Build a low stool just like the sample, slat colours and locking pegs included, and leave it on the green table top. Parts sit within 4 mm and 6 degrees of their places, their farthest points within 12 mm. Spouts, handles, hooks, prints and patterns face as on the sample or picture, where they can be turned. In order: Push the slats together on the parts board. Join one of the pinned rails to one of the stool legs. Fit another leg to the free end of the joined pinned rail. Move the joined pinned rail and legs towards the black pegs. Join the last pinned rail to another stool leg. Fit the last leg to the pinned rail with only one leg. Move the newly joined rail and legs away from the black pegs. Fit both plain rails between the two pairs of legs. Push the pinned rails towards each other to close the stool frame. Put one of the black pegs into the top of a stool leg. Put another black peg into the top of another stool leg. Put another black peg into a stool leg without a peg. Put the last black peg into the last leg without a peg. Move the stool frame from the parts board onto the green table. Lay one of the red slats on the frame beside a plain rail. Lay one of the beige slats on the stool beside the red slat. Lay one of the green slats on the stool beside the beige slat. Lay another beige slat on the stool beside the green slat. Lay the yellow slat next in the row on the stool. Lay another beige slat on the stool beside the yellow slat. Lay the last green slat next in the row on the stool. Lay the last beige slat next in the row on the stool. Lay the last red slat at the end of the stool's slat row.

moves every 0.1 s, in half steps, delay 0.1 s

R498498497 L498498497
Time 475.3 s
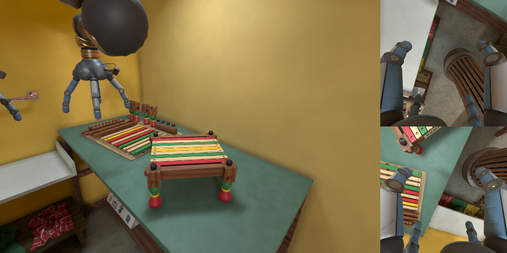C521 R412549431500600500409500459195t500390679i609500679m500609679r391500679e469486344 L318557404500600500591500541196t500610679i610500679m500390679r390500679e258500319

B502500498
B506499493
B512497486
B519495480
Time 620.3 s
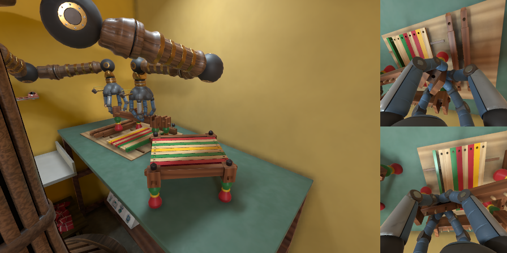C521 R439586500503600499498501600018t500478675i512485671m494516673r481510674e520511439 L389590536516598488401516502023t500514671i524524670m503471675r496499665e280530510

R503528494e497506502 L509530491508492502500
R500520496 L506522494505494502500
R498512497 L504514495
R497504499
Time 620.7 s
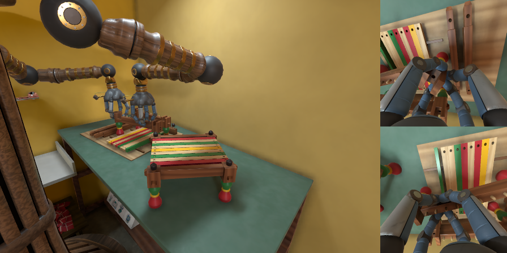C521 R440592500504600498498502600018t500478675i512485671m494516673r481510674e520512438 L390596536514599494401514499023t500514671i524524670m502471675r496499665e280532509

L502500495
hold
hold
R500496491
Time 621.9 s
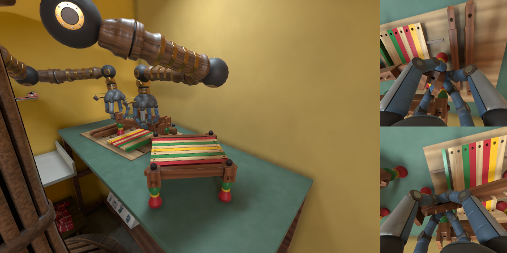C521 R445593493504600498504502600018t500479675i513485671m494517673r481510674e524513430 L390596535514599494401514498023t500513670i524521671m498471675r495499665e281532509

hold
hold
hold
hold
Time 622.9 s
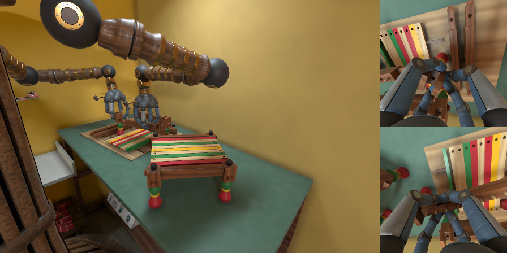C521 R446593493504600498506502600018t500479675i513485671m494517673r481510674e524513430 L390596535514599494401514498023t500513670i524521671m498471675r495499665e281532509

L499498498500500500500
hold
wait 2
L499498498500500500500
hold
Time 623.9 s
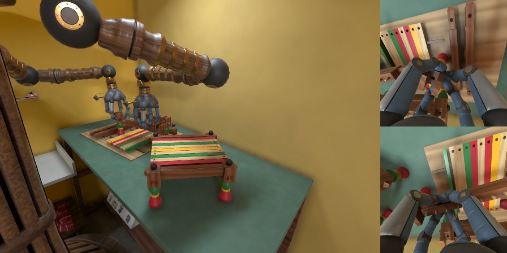C521 R446593493504600498506502600018t500479675i513485671m494517673r481510674e524513430 L390596535514599493401514498023t500513670i525520671m497471675r495499665e281532509

Rt500521487m505471478r529488480 Lt500509502i490483496m503512493r489500504
Lt500526507i511483505m504491502r467500512
Lt500531508i522483507m504481504r459500513
Lt500525506i526485507m505482503
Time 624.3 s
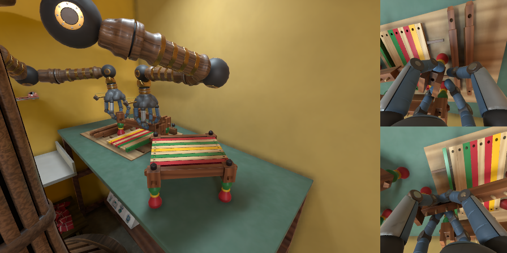C521 R446593493504600498506502600018t500479675i513485671m494517673r481510674e524513430 L390596535514599493401514498056t500536677i535509676m497460677r468499676e281532509

Li521490504m504486502r484501503
Li508495502m502495501
Lt500501500i499498500m501501500
Lr499500500
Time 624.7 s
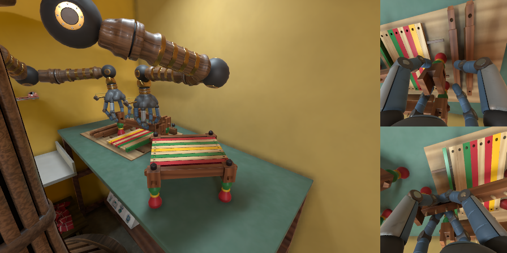C521 R446593493504600498506502600018t500479675i513485671m494517673r481510674e524513430 L390596535514599493401514498079t500548679i552499680m501449679r452500679e281532509

Li496501499
hold
hold
hold
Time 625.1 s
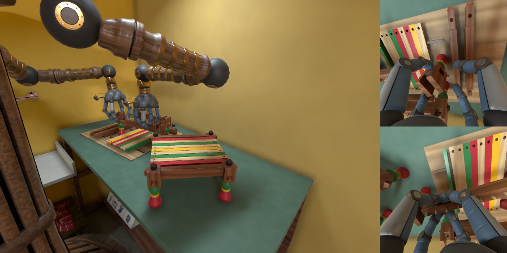C521 R446593493504600498506502600018t500479675i513485671m494517673r481510674e525513430 L390596535514599493401514498077t500548679i549500679m501451679r452500679e281532509

hold
hold
Rt501521487i475514481m504470478r529489481
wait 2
L499498498503504501500
L500498496505512504500
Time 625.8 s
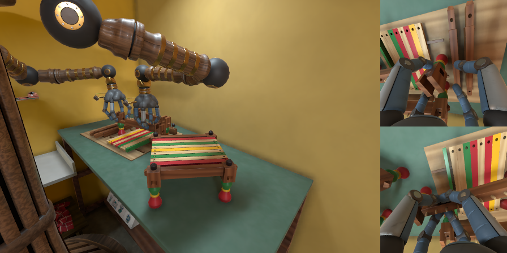C521 R446593493504600498506502600018t500479675i513485671m494517673r481510674e524513430 L390596535514599494401514500077t500548679i549500679m501451679r452500679e281532509

L502498492506520506500
L504494491507528508500
L502492492508532510500
L502492492508532510500
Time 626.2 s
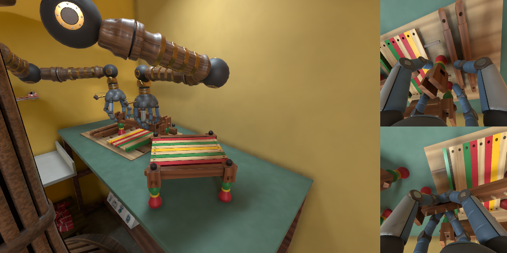C521 R446593493504600498506502600018t500479675i513485671m494517673r481510674e524513430 L391596534507600497402507520077t500548679i548500679m501451679r452500679e284528512

L502492492508530510500
L501492493505526509500
L501496493503518505500
hold
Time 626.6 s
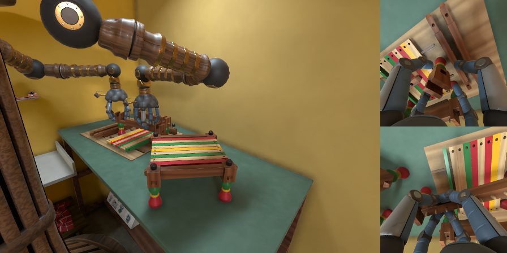C521 R446593493504600498506502600018t500479675i513485671m494517673r481510674e524513430 L391595533501600500408501539077t500548679i548500679m501451679r452500679e288523515

L499498498
L499498498500500500500
hold
R501496497503504501500 L501498497500496500500
R508496493504508500500 L502498495500486500500e505500502
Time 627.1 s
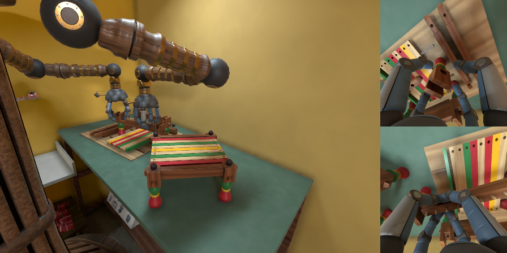C521 R446593493504600498507501600018t500479675i513485671m494517673r481510674e525514430 L391594533500600500408500538077t500548679i548500679m500451679r452500679e288523516

R513496490504512500500 L503498489500476500500
R516498491504514500500 L507496487500464500500
R512498493503510498500 L507498487500456500500
L502500492500452500500
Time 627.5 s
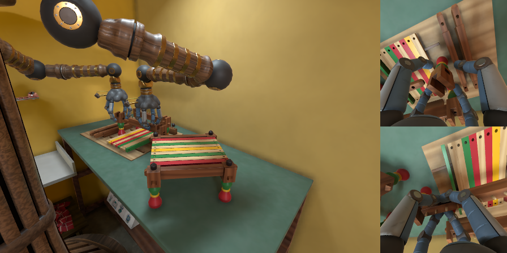C521 R449593491505600501516498599018t500479675i513485671m494517673r481510674e527515425 L393594531500600500401500513077t500548679i548500679m500451679r452500679e289526515

L499500498500452500500e508518493
L497498499500452500500
L495498498500454500500
L489500501500454500500
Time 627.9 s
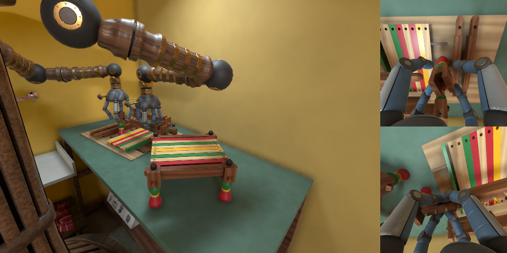C521 R449593491505600501516498599018t500479675i513485671m494517673r481510674e527515425 L392594531500600500403500476077t500548679i548500679m501451679r452500679e290531512

L489500504500458500500
Rt501521487m503470477r529488481 L488500502500470500500e497508495
R499496498t501521487 L489498501500482500500
Rt501521487 L496498500500492500500
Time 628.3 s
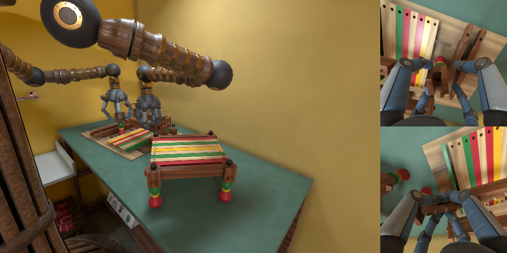C521 R450593491505600501516498599018t500479675i512485671m494517673r481510674e527514425 L390594532500600500412500453077t500548679i548500679m501451679r452500679e288534511

Rt501521487
Rt501521487
Rt501521487
Rt501521487 Lt500495500i496500500m499505500r505500500
Rt501521487 L496498497500498500500t500489500i490500500m499511500r511500500
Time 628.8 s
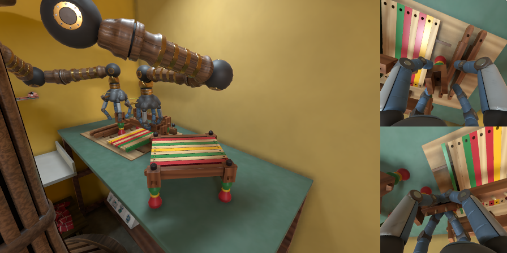C521 R450593491505600501516498599018t500479675i512485671m494517673r481510674e527514425 L390594532500600500412500452075t500547679i547500679m500452679r453500679e288534511

Rt501521487 L496498497500496500500t500488500i489500500m500512500r512500500
Rt501521487 Lt500488500i488500500m500513500r512500500
Rt501520487 Lt500489500i502499500m501499500r512500500
Rt501520487 Lt500496497i490498496m502510495r507500496
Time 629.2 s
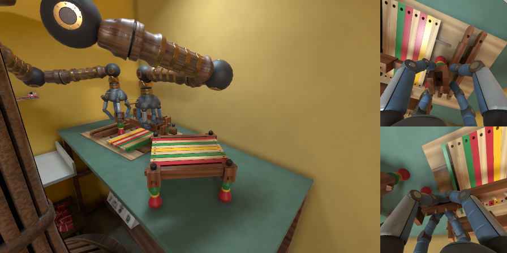C521 R450592491505600501516498599018t500479675i512485671m494517673r481510674e527514425 L390594532500600500413500450052t500531679i541503680m498460680r467500679e288534510

Rt501521487 Lt500490493i476497489m502524488r518500489
Rt501521487 Lt500482487i462498479m502538479r528500480
Rt501520487 Lt500480488i459496477m503540477r531499480
Rt501520487 Lt500484491m507537479r523496487
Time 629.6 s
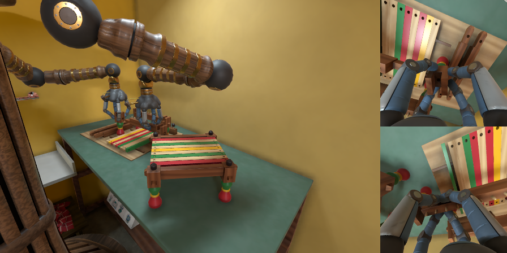C521 R450593491505600501516498599018t500479675i512485671m494517673r481510674e527514425 L390594532500600500413500450033t500520671i534507676m493468676r482505670e288534510

Rt501520487 Lt500491495i463492479m510536479r515493492
Rt501520488 Li464491478m512536478r508492496
Rt501520488 Lt500493496m513536477r508492496
Rt501520487 Li463491477m514537477
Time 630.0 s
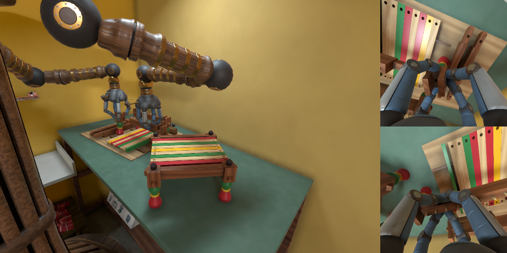C521 R450593491505600501516498599018t500479675i512485671m494517673r481510674e527514425 L390594532500600500413500450031t500519671i533507676m492468676r486505668e288534510

Rt501520487 L499496498500502500500t500493496m515537476r508491496
Rt501520487 L497492499500506500500i462490476r507491496
Rt501520487 L498490501502516499500t500494496m515538475r507491497
Rt501520488 L497494504502528499500m516538475r506491497
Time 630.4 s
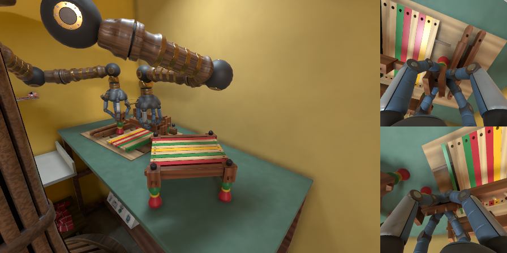C521 R450593491505600501516498599018t500479675i512485671m494517673r481510674e527514425 L390593532500600500410500456032t500519671i533507676m493468676r486505669e288533511

R496498500t501520488 L496498505500534500500t500494497i461489475r505490498
R490498503t501520488 L496498505500536500500m517537476
R484496509t501520487 L497496504500532500500t500494497i460488474r504490498
R479496512t501520487 L497496504500524500500i461487474m517536476r504490498
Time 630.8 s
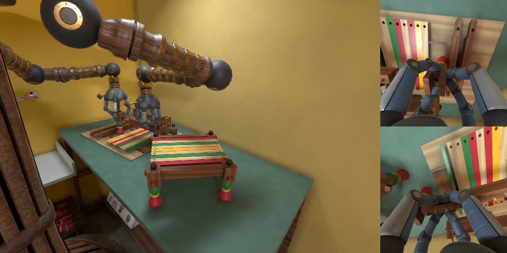C521 R448593493505600501516498599018t500479675i512485671m494517673r481510674e526515427 L390593533500600500402500481032t500519671i533508676m494468676r485504669e287530512

R479498512t501520487m503469477 L499496503500516500500t500495497i461487475m517536476r503490499e502486508
R483498510502500499500t502520488 Li462486475m518537476
R487496505t502520488 L499498498r502490499
Rt502520488 L498498497m518537475
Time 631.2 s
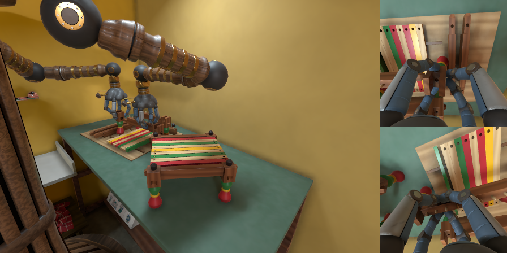C521 R444593495505600502516498599018t500479675i512485671m494517673r481510674e523516431 L390593534500600500401500488032t500519671i533508676m494467676r485504669e288528513

R497496499t502520488 Lt500496498i462485476m519537475r501490500
Rt502520487
Rt502520487 Li463484476r500490501
Rt502520488 Lt500497498m519538474r499490501
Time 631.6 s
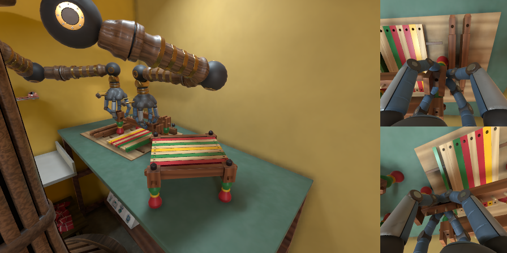C521 R444593495505600502516497599018t500479675i512485671m494517673r481510674e523516431 L390593534500600500401500488033t500519671i534509676m495467676r485504670e287528513

R497496499t502520488 L497500499499498498500i462483475
R496496500t502520488 L496500500497496495500r499490501
R494496501t502520488 L496502500494494494500i462482475r498490502
R492498502t502520487 L496502500493492492500t500498499
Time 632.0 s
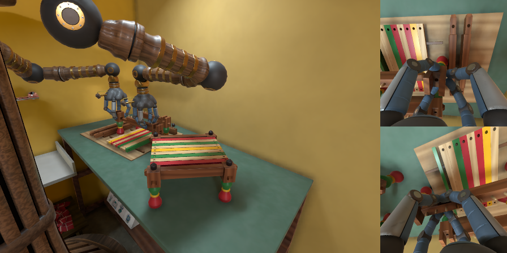C521 R443593496505600502516497599018t500479675i512485671m494517673r481510674e523516432 L389594534503600497401502485033t500520671i534509676m495467676r485504670e286530512

R493498504499500498500t502520487 L494502501495492491500
R491496505t502520487 L493502499494494494500i462481474
R490496503t502520488 L496502497495496496500r498489502
R492496502t502520488 Lt500498499i462480474r497489502
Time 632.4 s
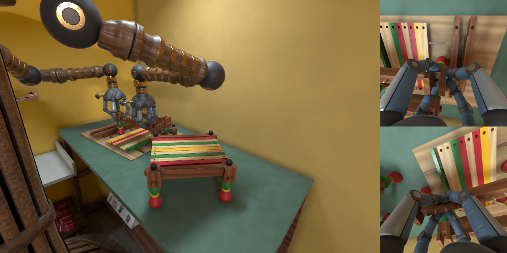C521 R441593497506600501516498599018t500479675i512485671m494517673r481510674e521516434 L389595534508599494402506480033t500520672i534508676m495467676r485503670e283533510

R493496504t502520488 Lm518538474
R493496504t502520487 Lt500499499
R490498503t502520487m503469476e495496512 L499498498500502500500
R489498504t502520487e493496513 Lr502493499
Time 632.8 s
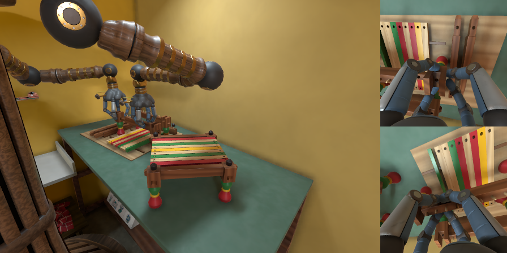C521 R440593498506600501516498599018t500479675i512485671m494516673r481510674e520516436 L389595534508599493402506480034t500520672i533508676m495467676r480500673e283533510

R489496504t502521488i474514481m503468476e492500511 Lr504495498
R489496504t502521488e492502511 L501496497
R487496505t502521487r530488480e492504511 L503498496499502498500i462479474m518538474
R486496508t502522487e492500514
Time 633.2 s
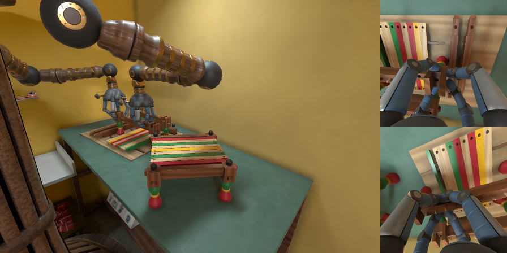C521 R439593499506600501516498599018t500479676i512485671m493516673r481510675e519516438 L388595535507600494402506481034t500521672i533509676m494468676r480501673e283532510

R501496497t502522487 L501496497500500500500r505494497
Rt502522487m504468476r531489480 L502496495
Rt502522487
Rt502522487 Lt500498500m519538474
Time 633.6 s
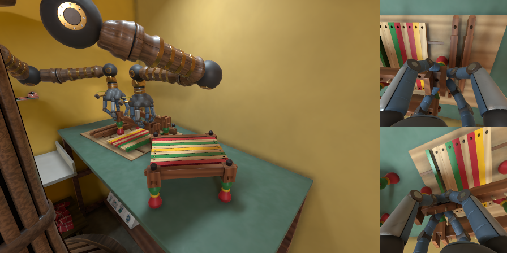C521 R439593499506600501516498599018t500479676i512485671m494516674r481510675e519516437 L388595535507600494402506481034t500521672i533508676m494468676r480501673e283532510

Rt502522487 Lr505495498
Rt502522486
Rt502522486
R497496499t502522486 Lr505495497
R496496500t502522486
R492496502t502522486 L501498497
R490496503t502522486
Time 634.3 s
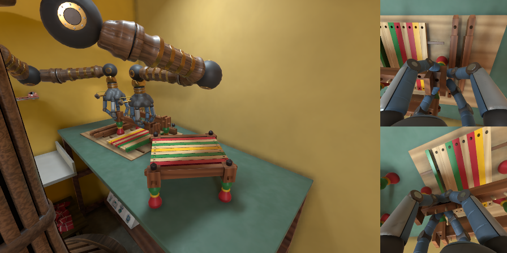C521 R439593499506600501516498599018t500479676i512485671m494517674r481510675e519516438 L388595535507600494402506480033t500521672i533508676m494468676r480501673e283532510

R490496506t502522486
R486498508t502522486 L503498494499502498500
R485498506t502522486i474514480 L505498493r506495497
R483496507t502523486i473514480 Lm520537474
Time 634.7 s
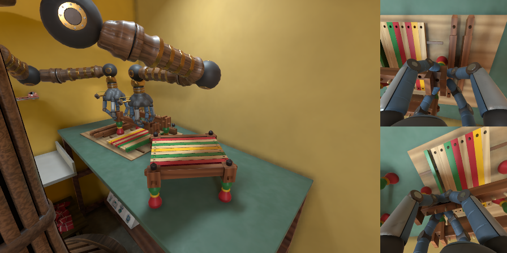C521 R438593500506600501516498599018t500479676i512485671m493516674r481510675e518516439 L387595536507600494402506481033t500521673i533508676m493469675r480502673e282532510

R482496508t502523486
R482496508t500524485i475515482m507470479r533490477 L509496491499502498500m521537474
R484496509
R484496509 L510498490498502497500
